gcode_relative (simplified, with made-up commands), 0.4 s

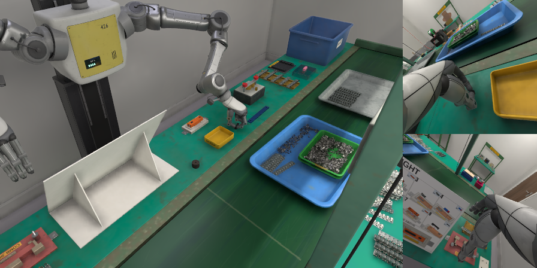R 493 -501 1049, 0 0 -100, 100 0 0, 104, tips 9 -10 133, 25 112 135, 7 113 135, -11 113 131. L 641 300 769, 3 1 -100, -91 -41 -3, 0, tips 18 -40 123, 19 -59 124, 7 -47 71, -11 -44 63. Base. Camera 1193 -588 1552, -51 59 -62, 76 65 0

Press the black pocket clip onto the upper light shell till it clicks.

T2 G91 G1 X0.5 Y-0.3 Z13.2
T2 M100 (middle) 0.0 -0.5 -0.9
